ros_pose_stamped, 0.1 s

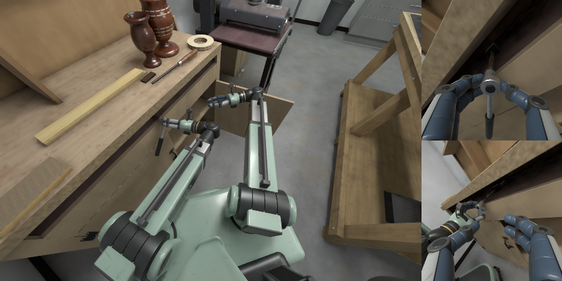R 569 -168 438, 11 99 -13, 87 -16 -47, 42, tips 0 -30 145, 12 29 147, -12 29 146. L 525 73 418, 55 83 -13, 49 -44 -75, 23, tips 0 20 145, 12 -21 146, -12 -19 146. Camera 27 -19 967, 51 -14 -85, -26 -96 0
right_pose: {position: {x: 0.5685, y: -0.1676, z: 0.4381}, orientation: {x: -0.665, y: -0.348, z: -0.369, w: 0.549}}
right_gripper: {position: 0.0419}
right_thumb: {thumb_x: 0.0000, thumb_y: -0.0298, thumb_z: 0.1453}
right_index: {index_x: 0.0115, index_y: 0.0292, index_z: 0.1465}
right_middle: {middle_x: -0.0115, middle_y: 0.0293, middle_z: 0.1464}
left_pose: {position: {x: 0.5247, y: 0.0727, z: 0.4179}, orientation: {x: -0.749, y: -0.047, z: -0.400, w: 0.526}}
left_gripper: {position: 0.0231}
left_thumb: {thumb_x: 0.0000, thumb_y: 0.0204, thumb_z: 0.1447}
left_index: {index_x: 0.0115, index_y: -0.0210, index_z: 0.1462}
left_middle: {middle_x: -0.0115, middle_y: -0.0186, middle_z: 0.1459}

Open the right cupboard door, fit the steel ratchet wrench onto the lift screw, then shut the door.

right_pose: {position: {x: 0.5684, y: -0.1677, z: 0.4381}, orientation: {x: -0.665, y: -0.348, z: -0.369, w: 0.549}}
right_gripper: {position: 0.0421}
right_index: {index_x: 0.0115, index_y: 0.0291, index_z: 0.1466}
right_middle: {middle_x: -0.0115, middle_y: 0.0293, middle_z: 0.1463}
left_pose: {position: {x: 0.5261, y: 0.0736, z: 0.4189}, orientation: {x: -0.741, y: -0.037, z: -0.413, w: 0.528}}
left_gripper: {position: 0.0083}
left_thumb: {thumb_x: 0.0000, thumb_y: -0.0093, thumb_z: 0.1302}
left_index: {index_x: 0.0115, index_y: 0.0047, index_z: 0.1354}
left_middle: {middle_x: -0.0115, middle_y: 0.0051, middle_z: 0.1351}
